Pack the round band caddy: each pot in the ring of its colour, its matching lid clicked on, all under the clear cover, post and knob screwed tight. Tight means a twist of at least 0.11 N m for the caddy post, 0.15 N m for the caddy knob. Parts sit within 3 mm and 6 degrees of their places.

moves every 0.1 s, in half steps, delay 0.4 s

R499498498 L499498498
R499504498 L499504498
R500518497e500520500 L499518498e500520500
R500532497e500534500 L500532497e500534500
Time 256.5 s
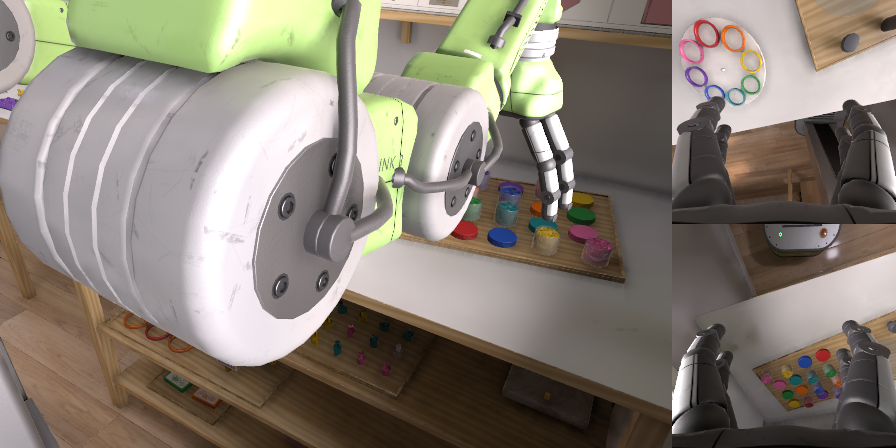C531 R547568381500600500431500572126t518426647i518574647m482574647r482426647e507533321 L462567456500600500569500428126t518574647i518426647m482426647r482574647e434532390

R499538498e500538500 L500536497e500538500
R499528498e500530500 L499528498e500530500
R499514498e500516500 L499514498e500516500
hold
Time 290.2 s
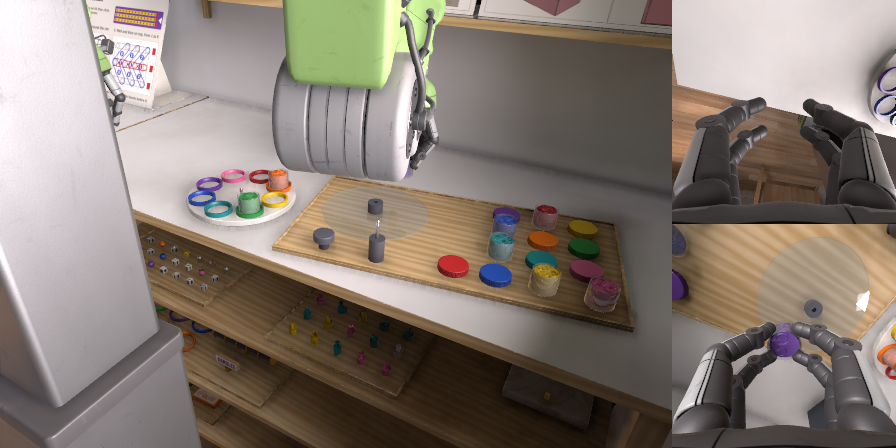C531 R523593457501600500400501492017t519484646i518517646m482517646r482483646e507547383 L382585482500600500595500470040t518528647i518472647m482472646r482528647e407541412

R401500515498506501500t500509497i501487495m501486495r501514495
R401498515498508501500t499510496i501485494m501484494r501516493
R399498516501508502500t499511495i501483493m501482493r501518492
R398498515501506502500i501483493m501483493r501518492
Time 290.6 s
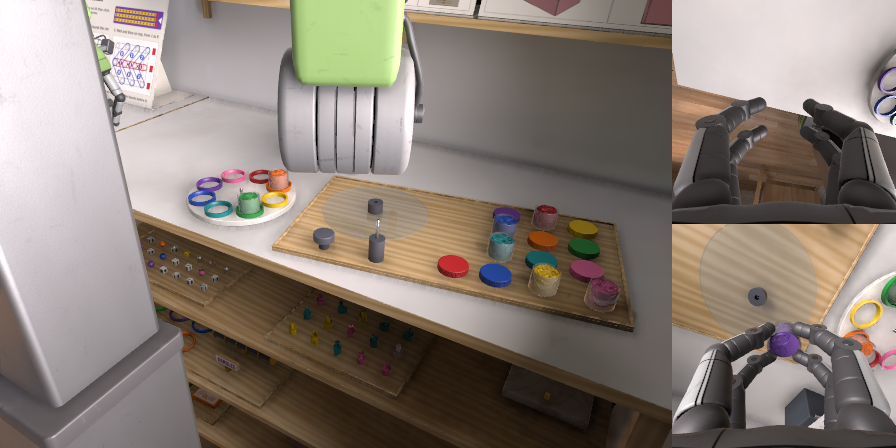C531 R500593461501600500400501498018t519483646i518517646m482517646r482483646e499547386 L382585482500600500595500470040t518528647i518472647m482472646r482528647e407541412

R398498515501506502500i501483493m501482493r501518493
R399498516501508502500i501483493m501482493r501517493
R401500515501508502500
R401500515504506502500
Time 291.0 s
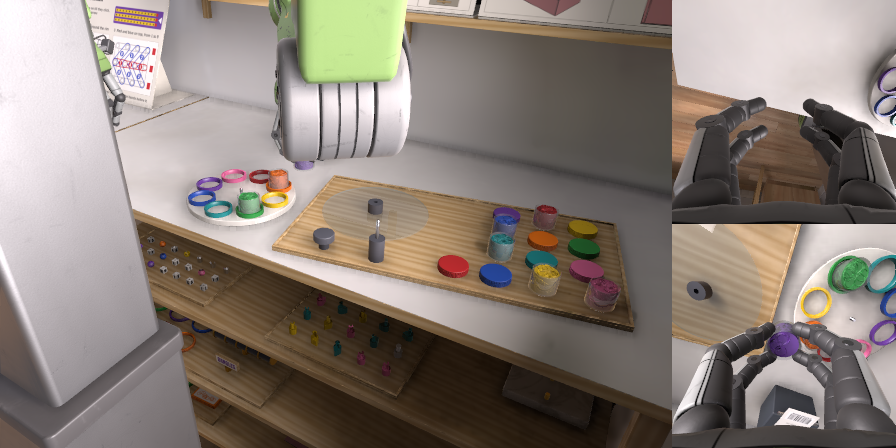C531 R478593465501600499400501503017t519484645i518517646m482517646r482483646e489546392 L382585482500600500595500470040t518528647i518472647m482472646r482528647e408541412

R405504514504506502500
R412510514501508502500
R432520509501508502500
R452528506502506503500
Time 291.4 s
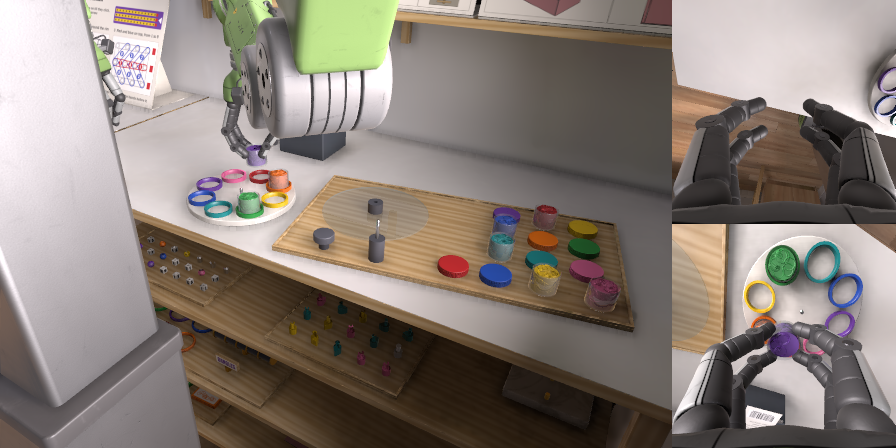C531 R455594469501600499400501509017t519484645i518517646m482517646r482483646e478541398 L382585482500600500595500470040t518528647i518472647m482472646r482528647e408541412

R477532503502504503500
R496528501
R503522498
R503514498t499509497i501486495m501486495r501514495
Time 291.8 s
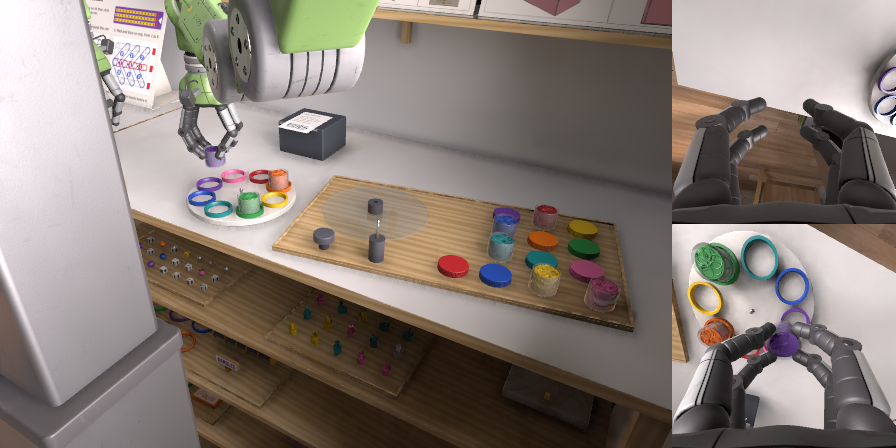C531 R438597472501600499401501515017t519484645i518517646m482517646r482484646e470536403 L382585482500600500595500470040t518528647i518472647m482472646r482528647e408541411

Rt499506498i501489496m501489496r501511496
Ri501489496m501489496r501511496
Ri501489496m501489496r501511496
R502498496t499507497i501489496m501489496r501511496
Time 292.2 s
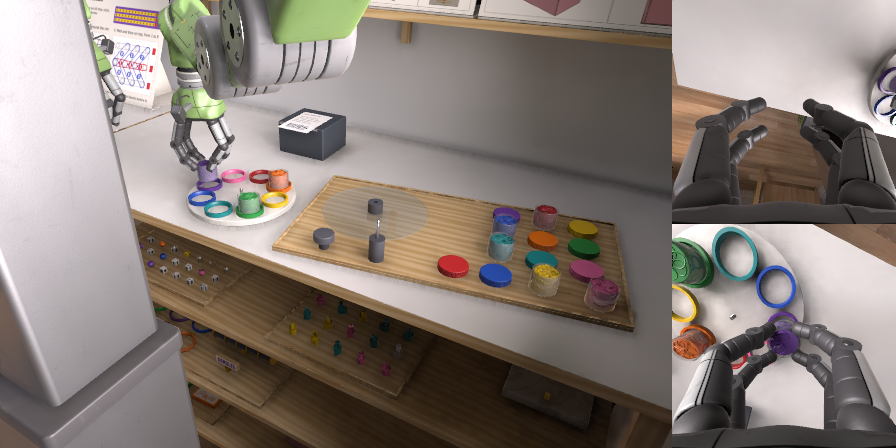C531 R436603473500600500401500516017t519484645i518517646m482516646r482484646e469537403 L383585482500600500595500470040t518528647i518472647m482472646r482528647e408541411

Ri501489496m501489496r501511496
Ri501489496m501489496r501511496
R502500496i501489496m501489496r501511496
R502508496i501489496m501489496r501511496
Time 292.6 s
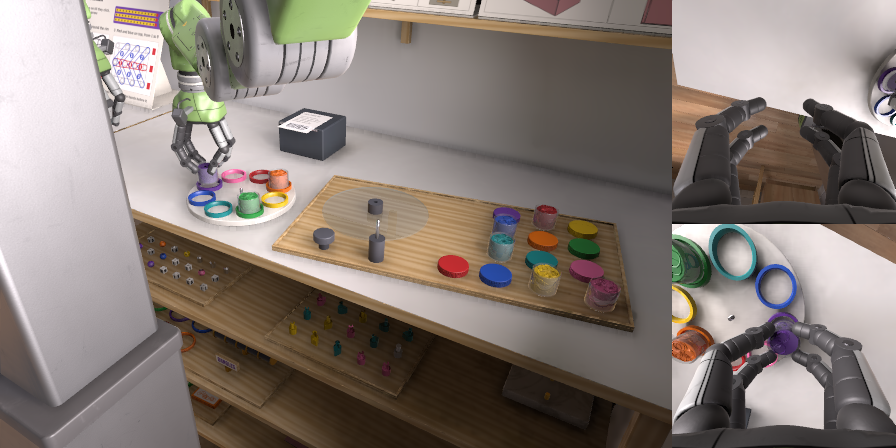C531 R436604473500600500401500516017t519483646i518517646m482517646r482483646e469537403 L382585482500600500595500470040t518528647i518472647m482472646r482528647e408541412

R502514496i501489496m501489496r501511496
R500512497i502489496m502489496r502511496
R500510497i502489496m502489496r502511496
Ri502489496m502489496r502511496
Rt499508498i502488496m502488496r502513496
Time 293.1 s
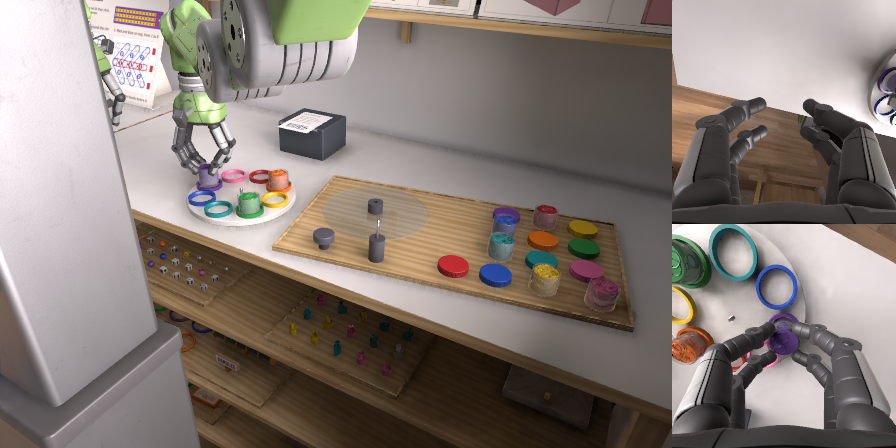C531 R436605473500600500401500516017t519483645i518517646m482517646r482483646e469537403 L382585482500600500595500470040t518528647i518472647m482472646r482528647e408541412

Rt499509497i502486495m502486495r502515495
Rt499511496i502484494m502484494r502516494
Rt499509497i501487495m501487495r501513495
Rt500503499i500496499m500496499r500504499
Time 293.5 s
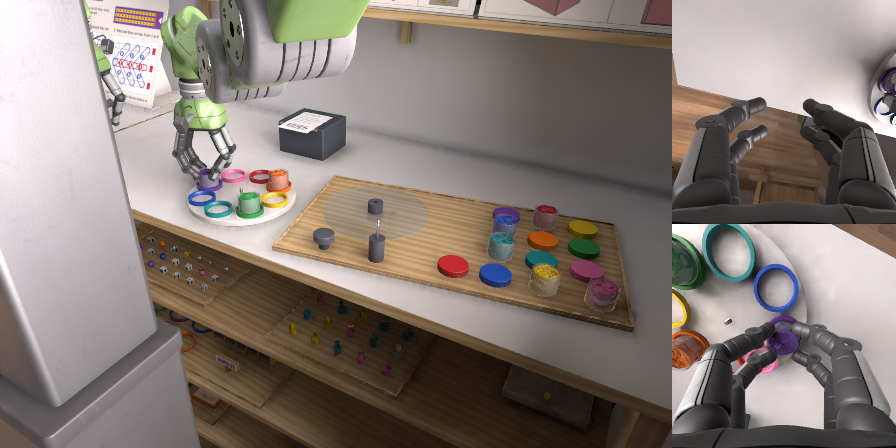C531 R436607473500600500401500516017t519484646i518516646m482516646r482483646e469537403 L382585482500600500595500470040t518528647i518472647m482472646r482528647e408541412

R500498497t500499500i500501500m500501500r500499500
Rt500498500i500501500m500501500r500499500
R500496497t500498500i500502500m500502500r500498500
R503488498t500498500i500502500m500502500r500498500
R503478498t499494500i500506500m500506500r500494500
R510466493t499487500i500513500m500513500r500488500
R520458487t499490500i500511500m500511500
R543456477i500506500r500494500
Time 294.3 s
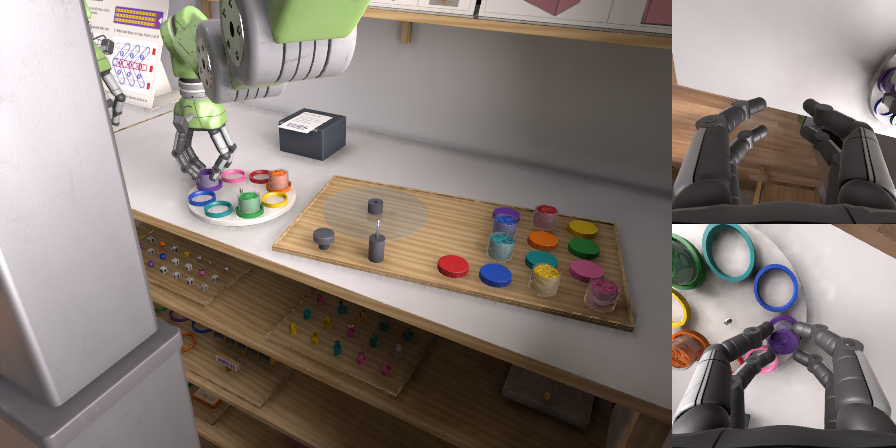C531 R436607473500600500401500516022t519481646i518519646m482519646r482481646e469538403 L382585482500600500595500470040t518528647i518472647m482472646r482528647e408541412

R564460469
R581470461
R592482456
R596492455t500500501m500500501
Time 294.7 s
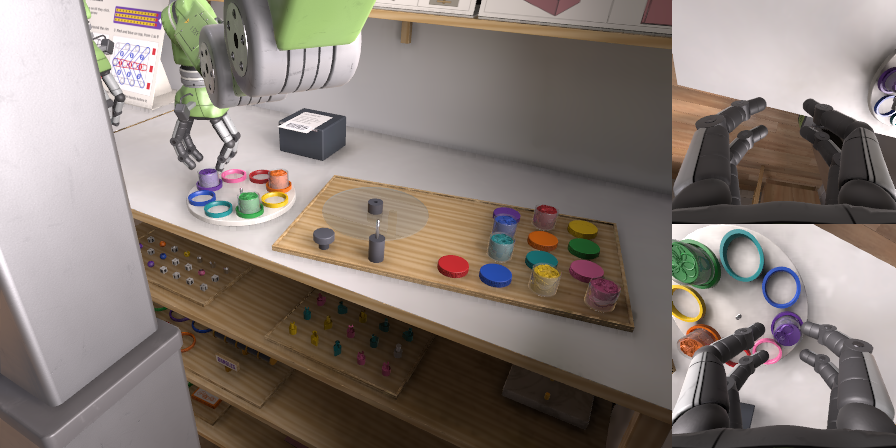C531 R439599471500600501401499516045t518470646i518530646m482530646r482470646e473541400 L382585482500600500595500470040t518528647i518472647m482472646r482528647e408541412

R596496455
R596498455
R596500455
R596502455
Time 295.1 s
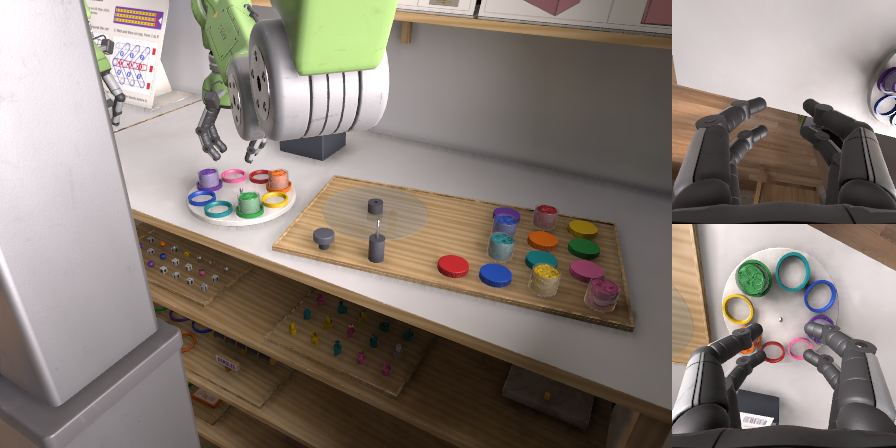C531 R457593463499600501401499516046t518469646i518531646m482531646r482469646e484548390 L383585482500600500595500470040t518528647i518472647m482472646r482528647e407541412

R596502455
R597500456
R597500456
R596500455
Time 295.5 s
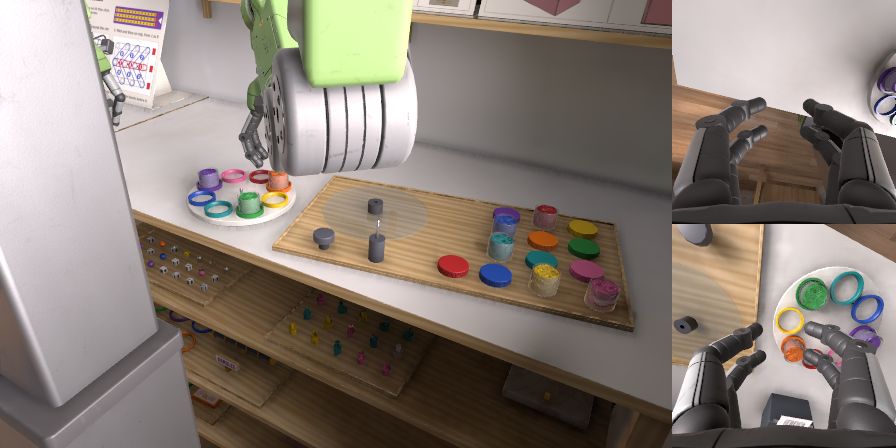C531 R478593454499600501401499516046t518469647i518531646m482531647r482469646e493553379 L382585482500600500596500470040t518528647i518472647m482472646r482528647e407541412

R598500454
R598500454
R596500455
R596502455
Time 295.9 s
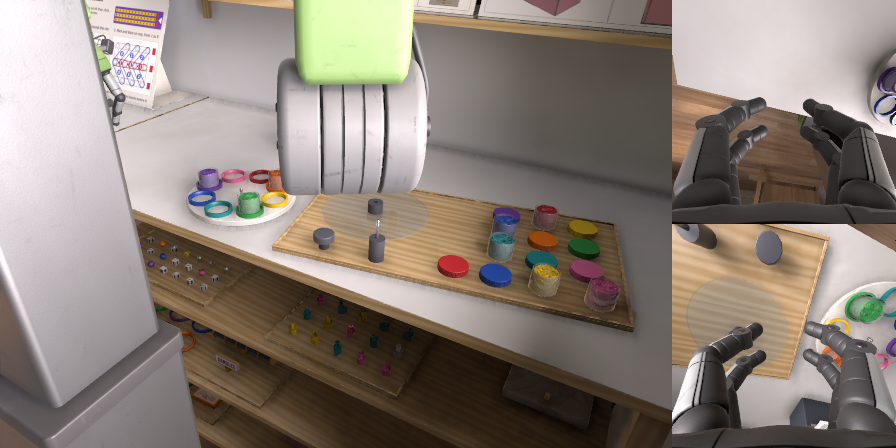C531 R499593444499600501401499516046t518469647i518531646m482531647r482469646e500554369 L382585482500600500595500470040t518528647i518472647m482472646r482528647e407541412

R596502455
R599500455
R597500456
R596502455
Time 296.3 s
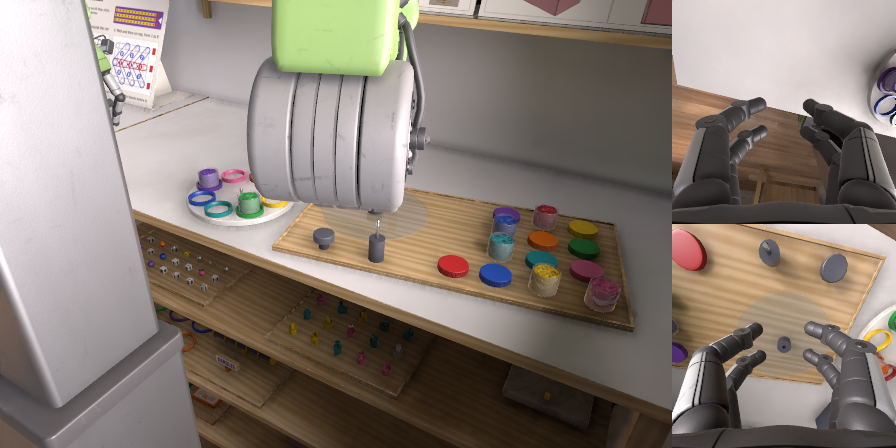C531 R520593435499600501401499516046t518469647i518531646m482531647r482469646e505554362 L382585482500600500596500470040t518528647i518472647m482472646r482528647e407541412

R596504455
R590506457
R583512460
R566522468
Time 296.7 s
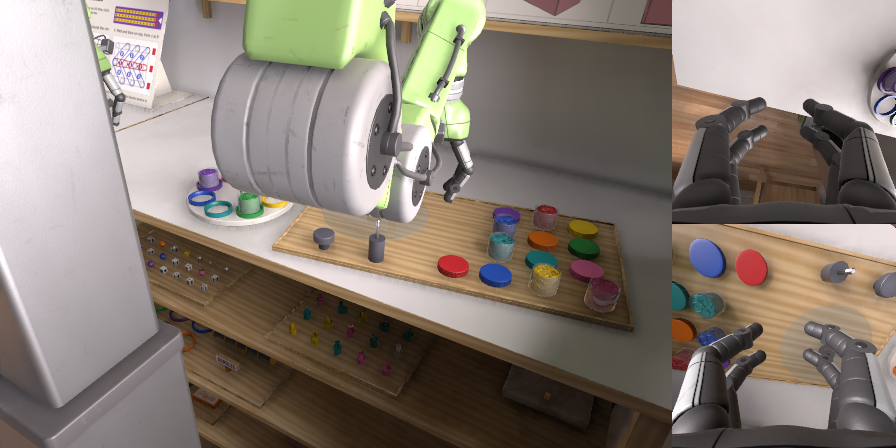C531 R541593425499600501401499516046t518469647i518531646m482531647r482469646e510553359 L382585482500600500595500470040t518528647i518472647m482472646r482528647e407541412

R547530477
R526532488
R506530495
R499522498500500497500
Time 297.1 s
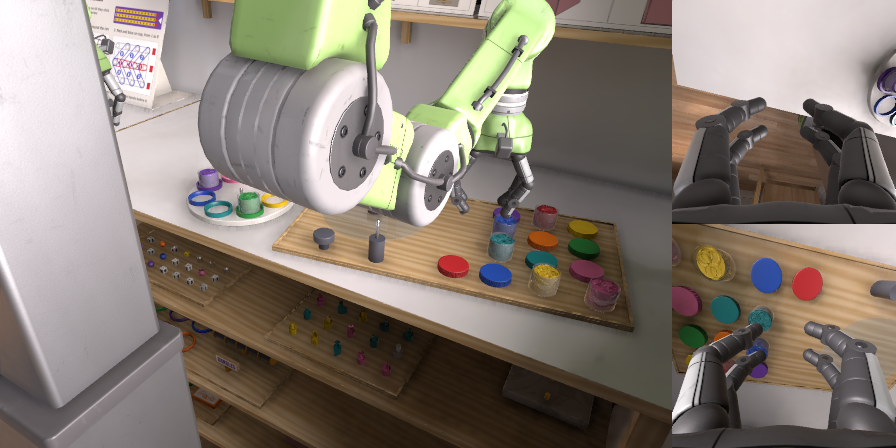C531 R560595417499600500401499516046t518469647i518531646m482531647r482469646e515553358 L383585482500600500595500470040t518528647i518472647m482472646r482528647e407541412

R499512498
hold
hold
R499516498t500504500i500498501m500497500r500502501
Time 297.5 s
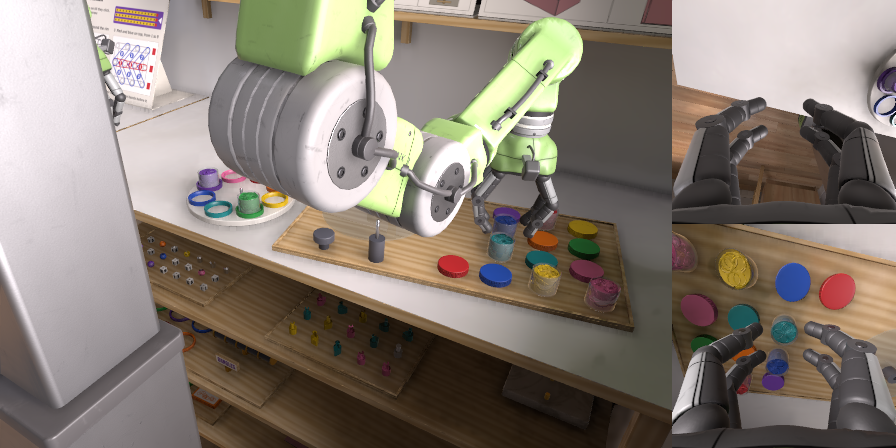C531 R565602415499600500401499516046t518469647i518531646m482531647r482469646e515556358 L383585482500600500595500470040t518528647i518472647m482472646r482528647e407541412

R499530498t500509500i500492501m500491500r500508501
R499528498t500513499i500488500m500487499r500512500
R500518497t500511500i500487500m500487500r500513500
R500508497t500504499i500495499m500495499r500505499
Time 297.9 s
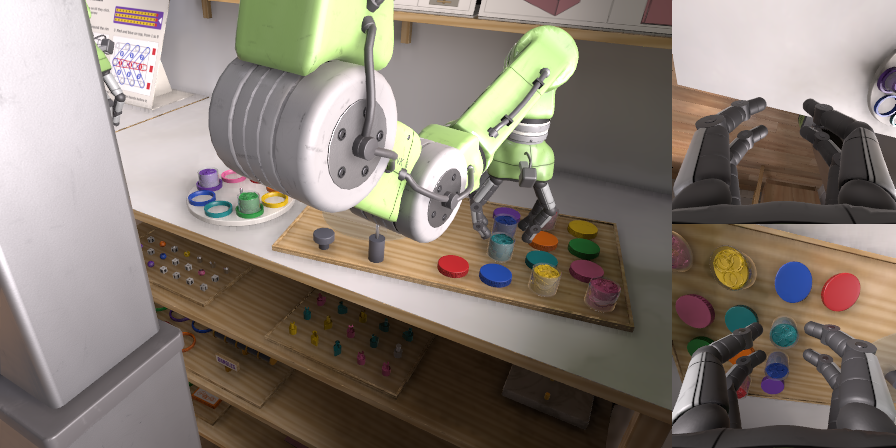C531 R565604415500600500401500516045t518469647i518531646m482531647r482469646e515557358 L383585482500600500595500470040t518528647i518472647m482472646r482528647e407541412

Rt500507497i500490496m500490496r500510496
R499502498t500511495i500485493m500483493r500516493
Rt500513495i500483493m500481493r500518493
Rm500483493
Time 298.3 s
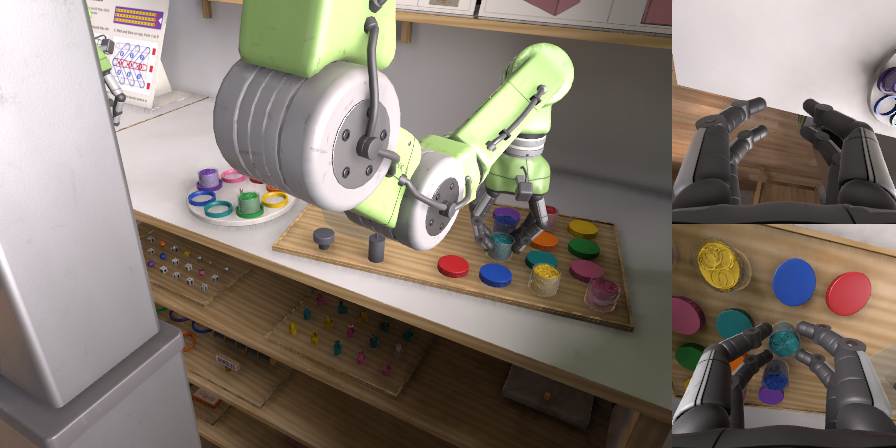C531 R565609415500600500401500516021t518482647i518519647m482520647r482481647e515559357 L383585482500600500595500470040t518528647i518472647m482472646r482528647e407541412

hold
R500496497
R500490497
R499480498500498500500
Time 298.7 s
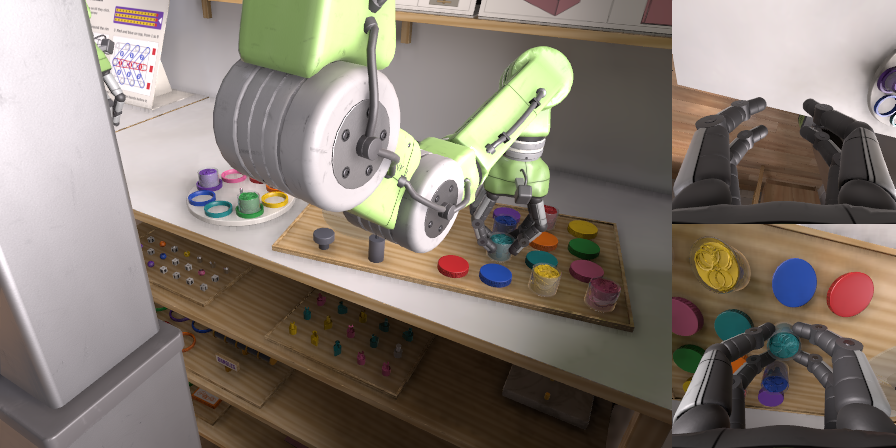C531 R565610415500600500401500516017t519484645i518517645m482517646r482483646e514559357 L383585482500600500595500470040t518528647i518472647m482472646r482528647e407541412

R493466500500490500500
R484456502500482500500
R463450508500476500500
R441450515500474500500
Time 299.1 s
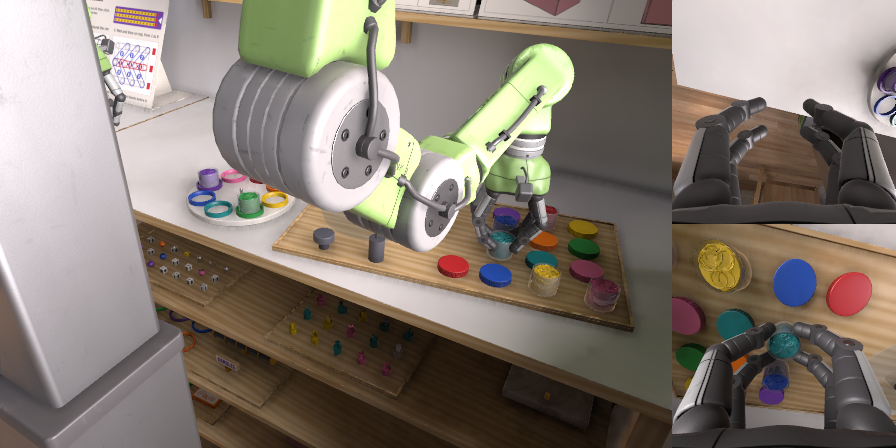C531 R565607415500600500401500515017t519484645i518517645m482517645r482483646e515558357 L383585482500600500595500470040t518528647i518472647m482472646r482528647e407541412

R422462519498474501500
R410476523498472501500
R404488525500472503500
R404494525500474503500
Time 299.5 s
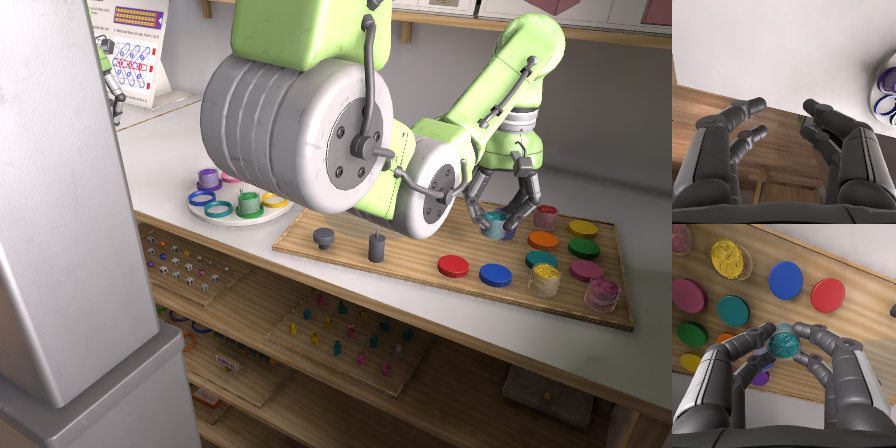C531 R557597417501600500400501499017t519484645i518517645m482517645r482483646e512554357 L383585482500600500595500470040t518528647i518472647m482472646r482528647e407541412

R404498525501474502500
R403500524501474502500
R403500524500474503500
R404500525500472503500
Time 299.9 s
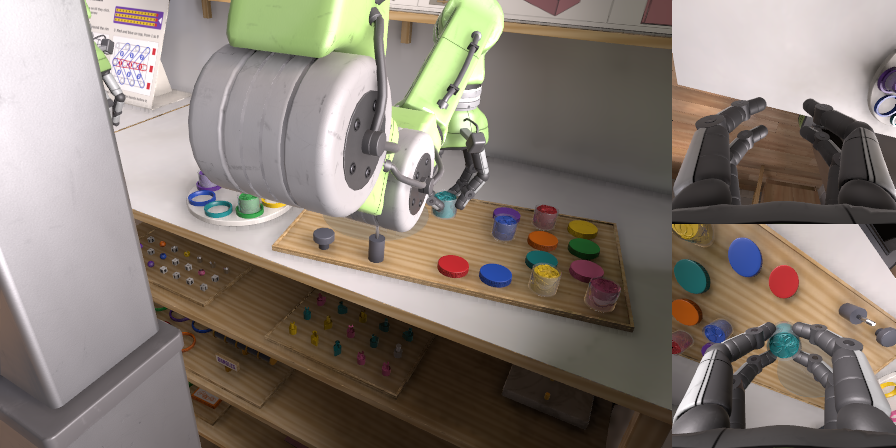C531 R536594423501600500402501478017t519484645i518517645m482517645r482483646e506553355 L382585482500600500595500470040t518528647i518472647m482472646r482528647e407541412

R404500525501472502500
R404500525501474502500
R405500524501474502500
R405498524501474502500
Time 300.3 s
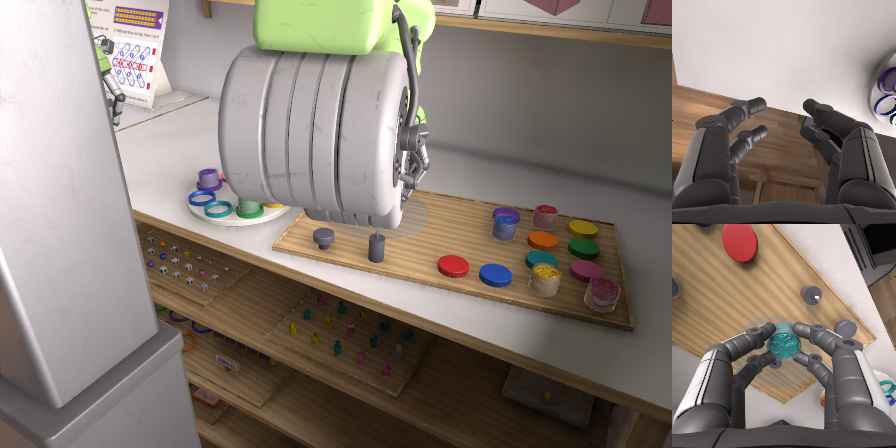C531 R515594429501600500409500458017t519484645i518517645m482517645r482483646e502553356 L382585482500600500595500470040t518528647i518472647m482472646r482528647e407541412

R403498524500472503500
R403500524500472503500
R404500525501474502500
R405498527501474502500i501485495r501516494
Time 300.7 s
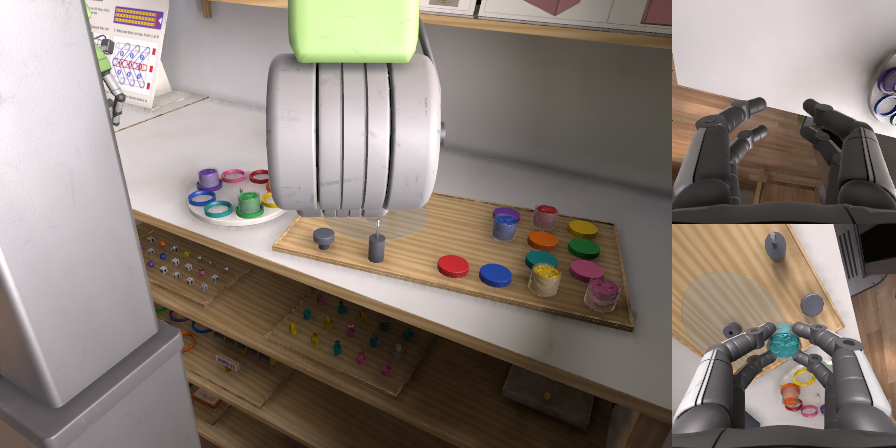C531 R494594435501600500419501441017t519484645i518517645m482517645r482483646e498553361 L382585482500600500595500470040t518528647i518472647m482472646r482528647e407541412

R404500525501474502500
R405502524501474502500
R410506523502472503500e459488536
R414510522502472503500e464486532
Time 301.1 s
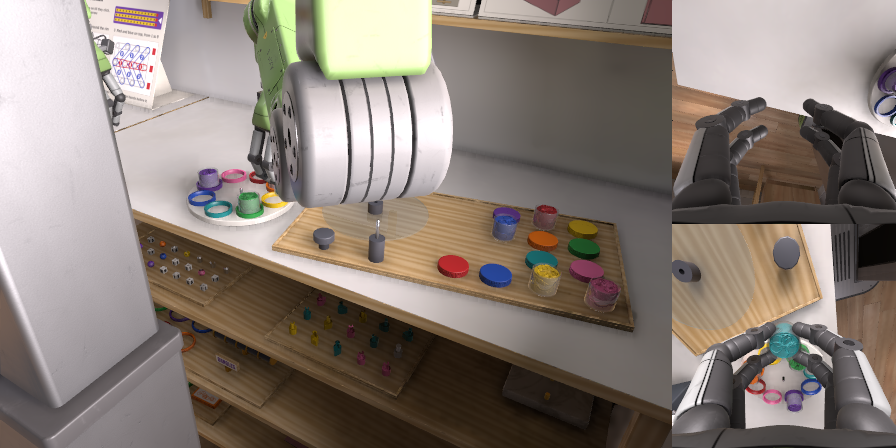C531 R472594441501600499433500425017t519484645i518517645m482517645r482483646e491552369 L382585482500600500595500470040t518528647i518472647m482472646r482528647e407541412

R430520518501476502500
R451528512501480502500
R476532505502488503500
R494530499
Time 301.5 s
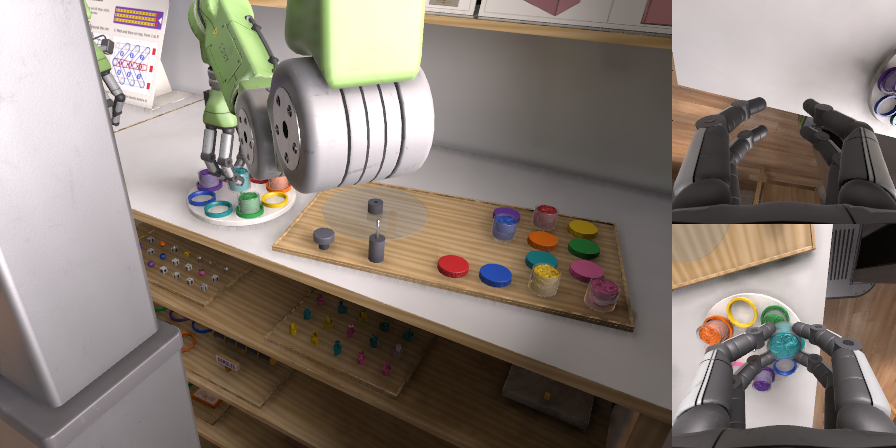C531 R452596446501600499450500413017t519484645i518517646m482517645r482483646e483549378 L382585482500600500595500470040t518528647i518472647m482472646r482528647e408541412

R502522499
R504512499
R502506499
hold
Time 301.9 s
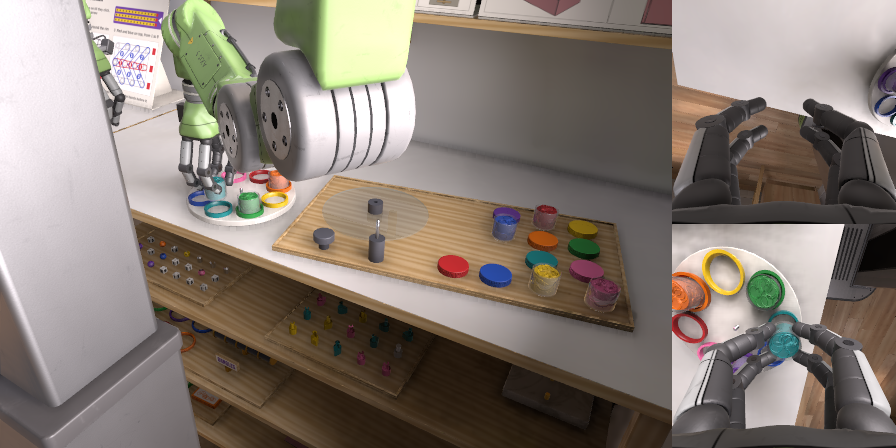C531 R445602448500600499459500409017t519484645i518517646m482517645r482483646e479550380 L382585482500600500595500470040t518528647i518472647m482472646r482528647e408541412

hold
hold
R502504496
R500510497
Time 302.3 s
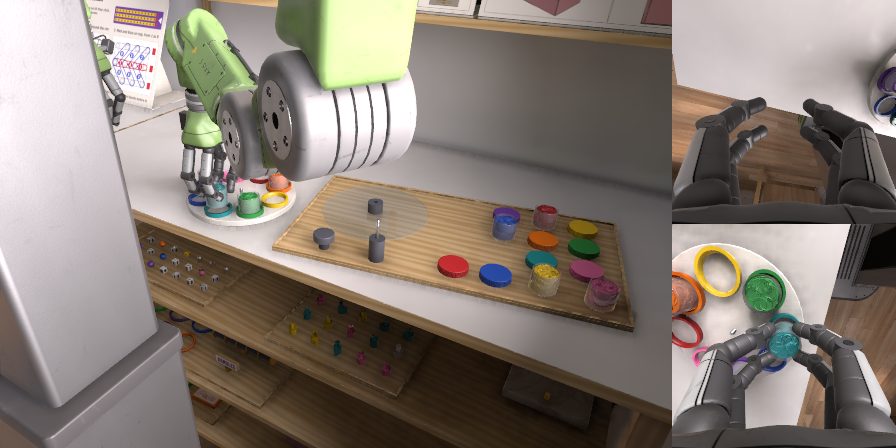C531 R445604448500600500459500409017t519484645i518517646m482517645r482483646e480551380 L382585482500600500595500470040t518528647i518472647m482472646r482528647e407541412

R500514497
R500514497
R500514497
R500510497
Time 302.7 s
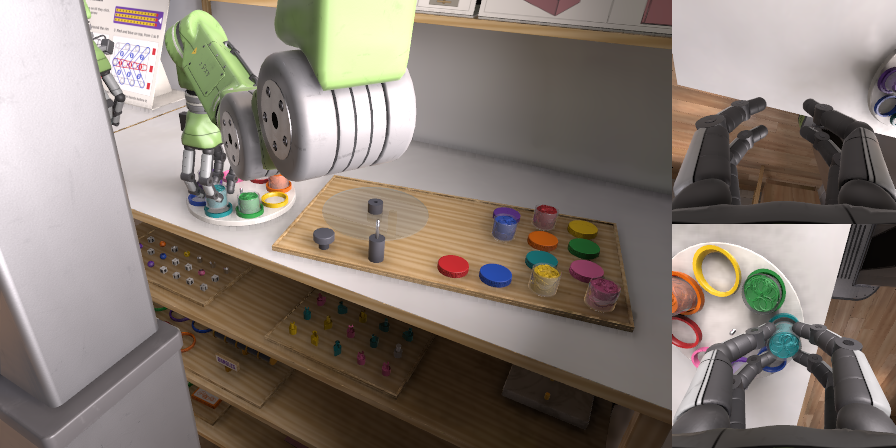C531 R445606448500600500459500409017t519484645i518517646m482517645r482483646e480552380 L382585482500600500595500470040t518528647i518472647m482472646r482528647e407541412

R500504497t499509497i501488496m501486495r501513496
R500504497500498500500t499510496i501486495m501484494r501515495
Rt499511495i501485494m501483493r501516494
Ri501485494m501483493r501516493
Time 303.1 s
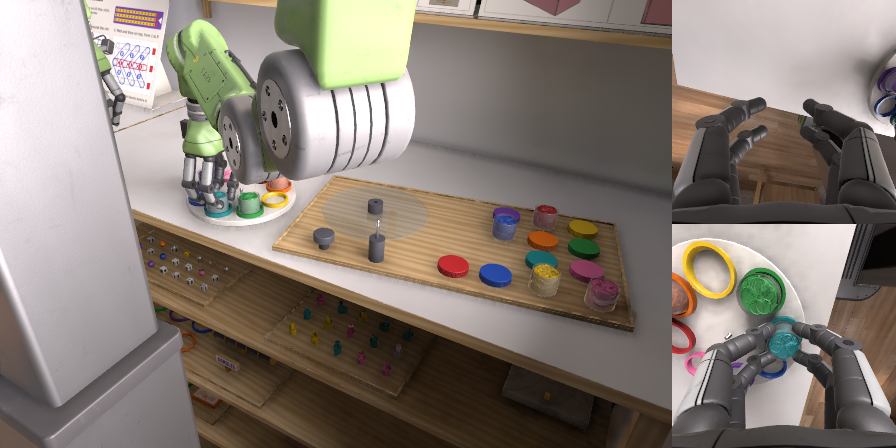C531 R445608448500600500459500409017t519484645i518517646m482517645r482483645e480553379 L382585482500600500595500470040t518528647i518472647m482472646r482528647e407541412

Rt500509497i501489496m501487495r501512496
R500502497t500503499i500496499m500495499r500504499
R500500497t500499500i500501500m500501500r500499500
Rt500499500i500501500m500501500r500499500
R500498497t500498500i500501500m500502500r500498500
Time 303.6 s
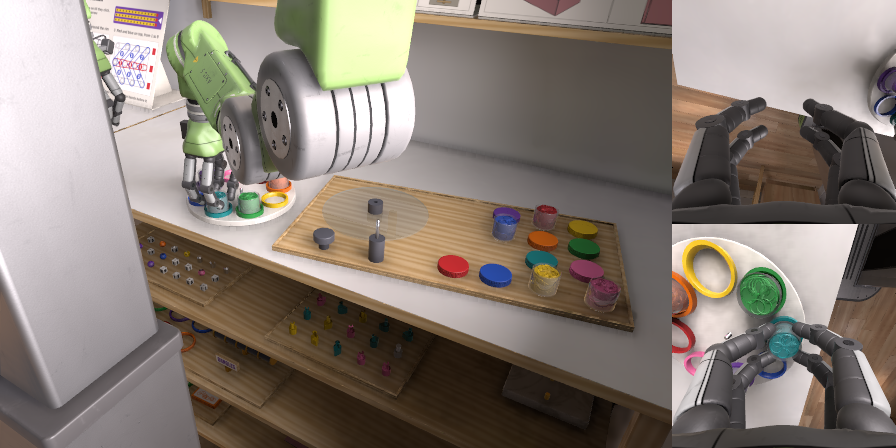C531 R445608448500600500459500409020t519483645i518518646m482519646r482481646e480553379 L382585482500600500595500470040t518528647i518472647m482472646r482528647e407541412

R500490497t500498500i500502500m500502500r500498500
R502480496500502500500t499494500i500506500m500506500r500494500
R506466495500508500500t499487500i500513500m500512500r500488500
R515454496500512500500t500489501i500510501m500509501r500490501
R538450494500514500500t500494501
R563454490500516500500
R585466486499516498500
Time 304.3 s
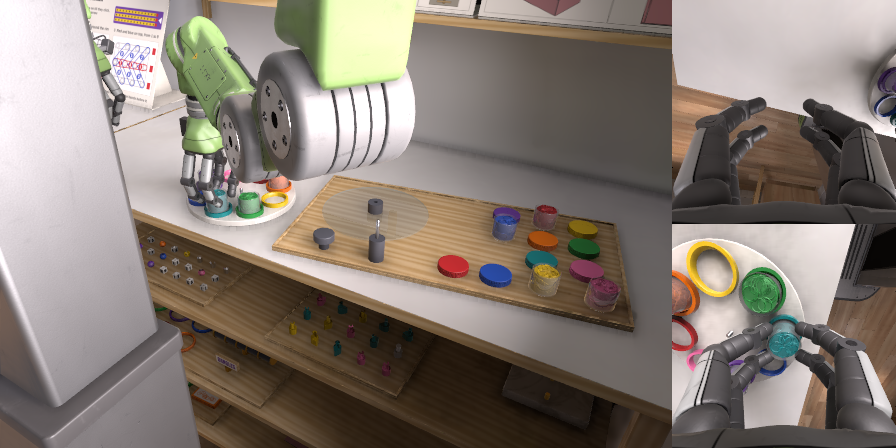C531 R445605448500600500458500409029t518478646i518523646m482523646r482477646e480552379 L382585482500600500595500470040t518528647i518472647m482472646r482528647e407541412

R598478484499516498500
R602488483499516498500
R602496483499516498500
R602500483499516498500
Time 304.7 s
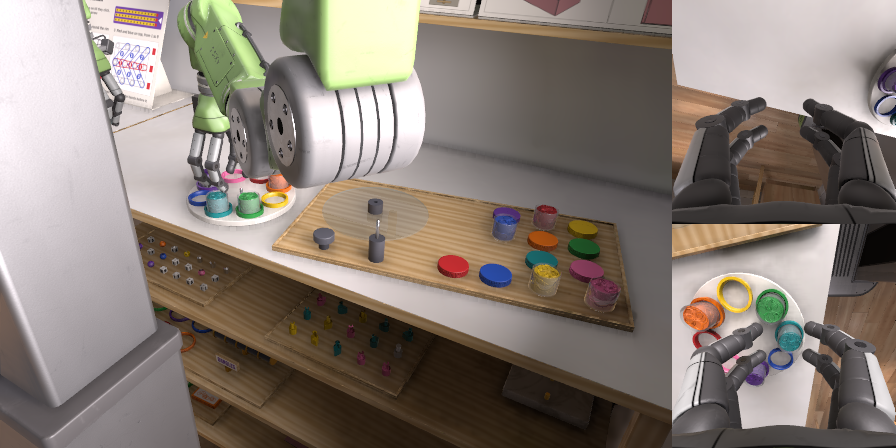C531 R455595447499600501448500415046t518469647i518531647m482530647r482469647e486550376 L382585482500600500595500470040t518528647i518472647m482472646r482528647e407541412

R604500484499516498500
R605500483499516498500
R605500483499516498500
R604502481499514498500
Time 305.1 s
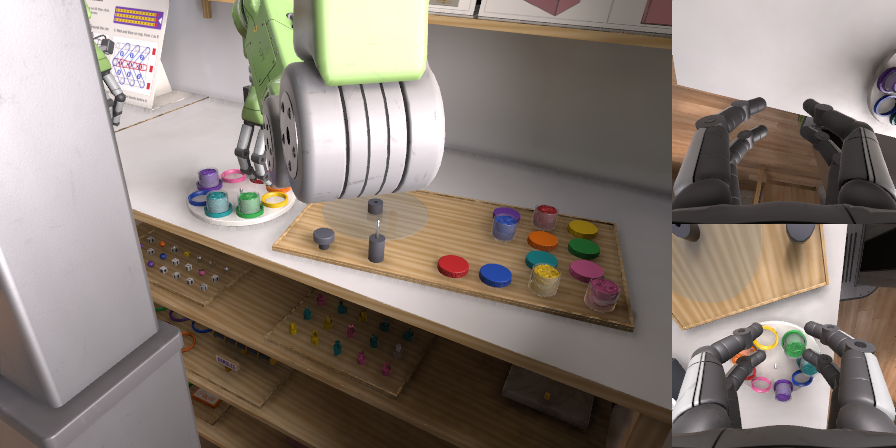C531 R477593443499600501438500421046t518469647i518531647m482530647r482469647e494551369 L383585482500600500595500470040t518528647i518472647m482472646r482528647e407541412

R604500484500514497500
R604500484500516497500
R602500483499516498500
R604500481499516498500
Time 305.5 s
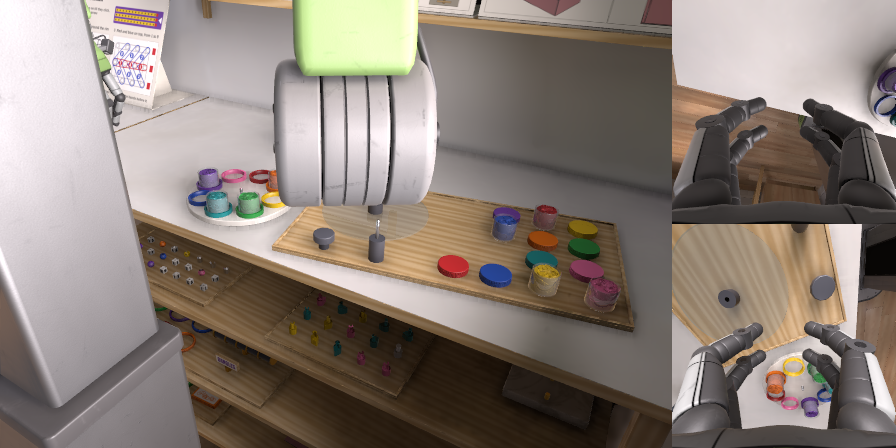C531 R500593440499600500429499430046t518469647i518531647m482530647r482469647e501551365 L382585482500600500596500470040t518528647i518472647m482472646r482528647e407541412

R604498484500516497500
R602500483500516497500
R602500483499516498500
R602500483500516500500
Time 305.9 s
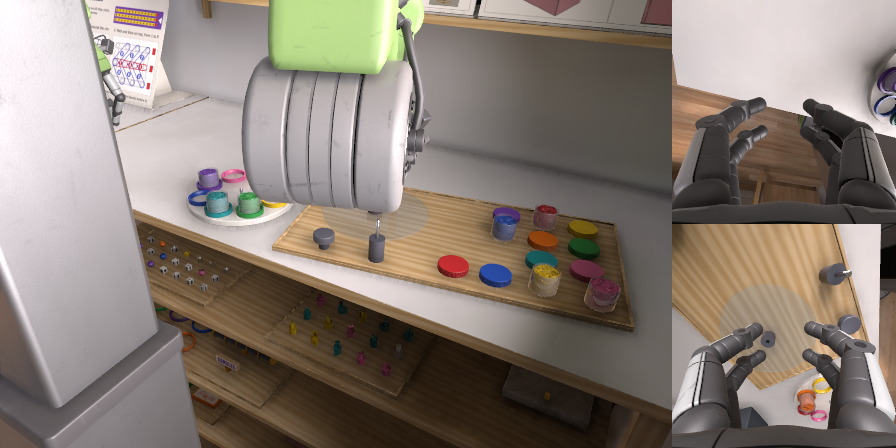C531 R523593437499600500421499438046t518469647i518531647m482530647r482469647e506551364 L382585482500600500595500470040t518528647i518472647m482472646r482528647e407541412

R601502484502516499500
R596506485500516497500
R589512485500516497500
R570522487500516497500
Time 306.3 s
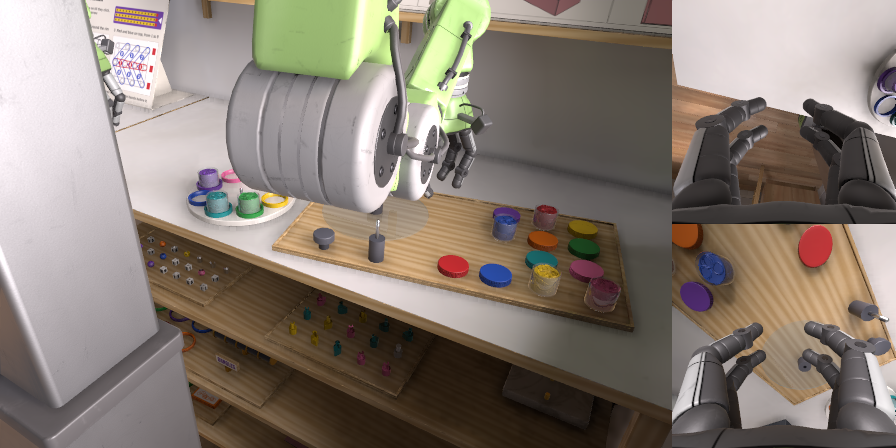C531 R545593433499600500414499449046t518469647i518531647m482530647r482469647e514549367 L382585482500600500595500470040t518528647i518472647m482472646r482528647e407541412

R550530490499514498500
R525530496502508499500
R506528498
R498522497
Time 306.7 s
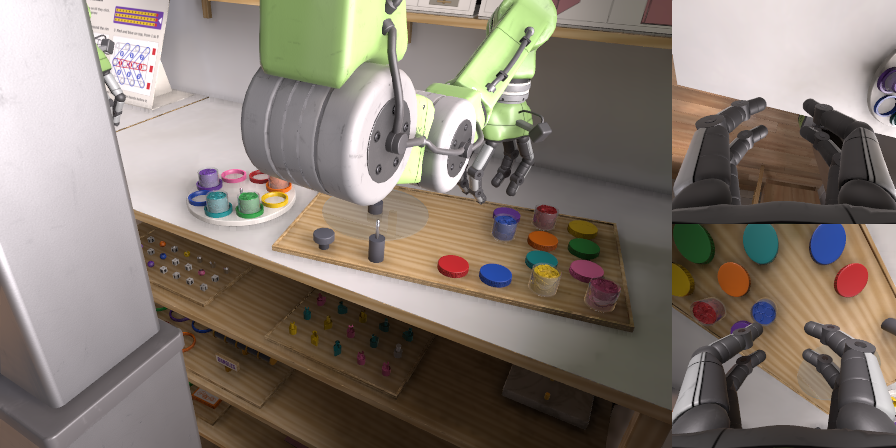C531 R566596430499600500409499460046t518469647i518531647m482530647r482469647e522550370 L383585482500600500595500470040t518528647i518472647m482472646r482528647e407541412

R499514498
hold
hold
hold
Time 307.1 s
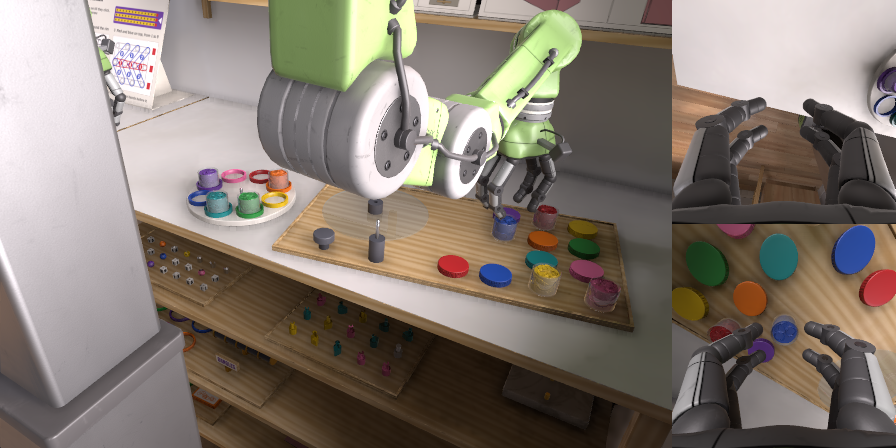C531 R571602430500600500407500464046t518469647i518531647m482530647r482469647e523552370 L383585482500600500595500470040t518528647i518472647m482472646r482528647e407541412

R498516497t500506500i500494500m500494500r500506500
R498528497t500511500i500489500m500488500r500512500e499506498
R499526498t500512500i500488500m500488500r500513500
R499516498t500503499i500498499m500498499r500502499
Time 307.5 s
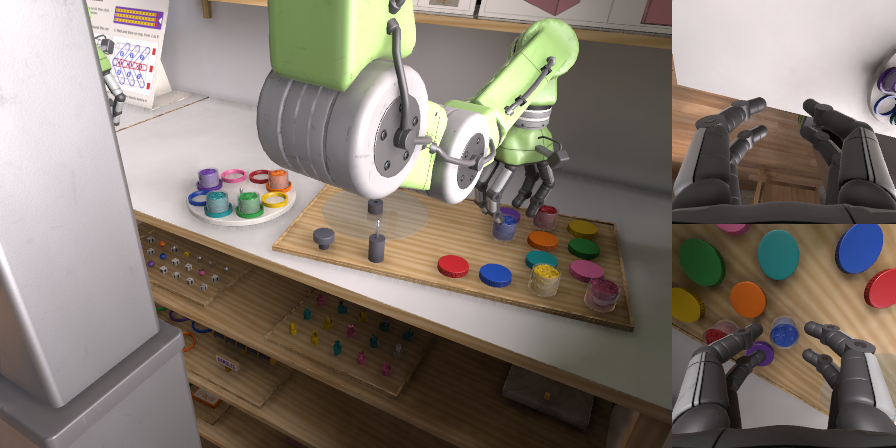C531 R571604430500600500407500464046t518469647i518531647m482530647r482469647e523553370 L383585482500600500595500470040t518528647i518472647m482472646r482528647e407541412

R500508497500500500500t500505499i500492498m500492498r500508498
R500504497t500510497i500486495m500485495r500514495
Rt500514495i500480492m500479492r500520492
Ri500482493
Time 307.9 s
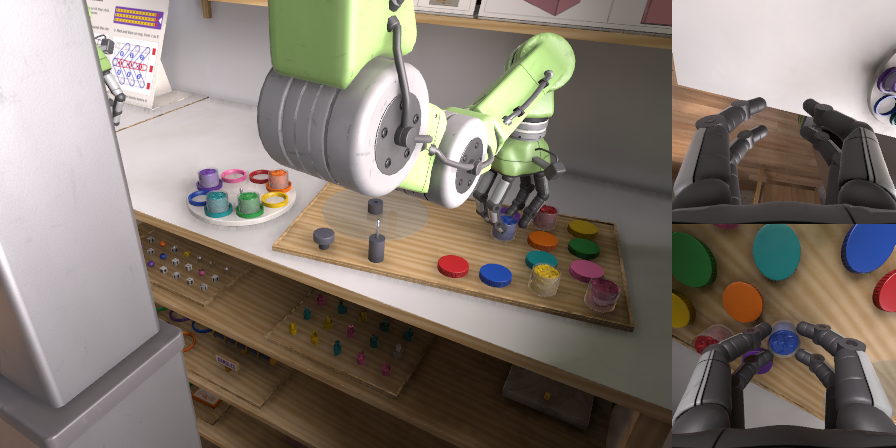C531 R570609430500600500407500464024t518480647i518520647m482520647r482480647e523554369 L383585482500600500595500470040t518528647i518472647m482472646r482528647e407541412

Rr500518493
Rm500483493
R499496498i500484494
R499490498
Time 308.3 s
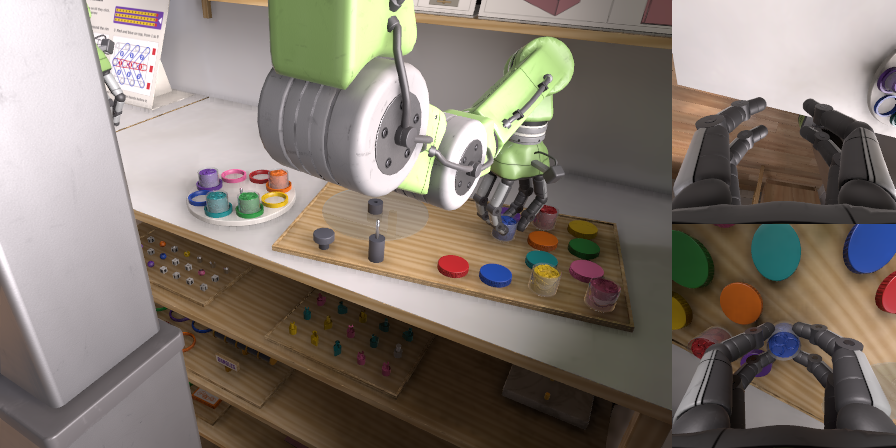C531 R570610430500600500407500464018t519483645i518517645m482517645r482483645e523554369 L383585482500600500595500470040t518528647i518472647m482472646r482528647e407541412

R499480498
R494466499
R484454502
R462450506
R440450510
R419460516
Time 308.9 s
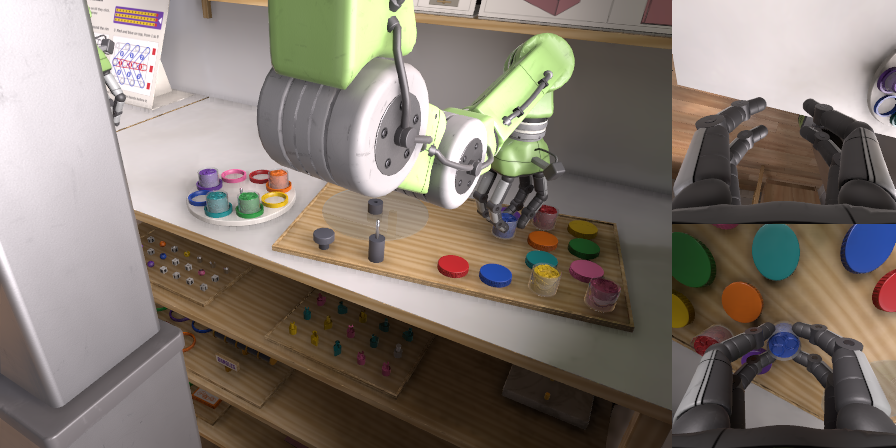C531 R570607430500600500407500464018t519483645i518517645m482517645r482483645e522553369 L383585482500600500595500470040t518528647i518472647m482472646r482528647e407541412

R406474518
R402486519
R399494519
R399498519
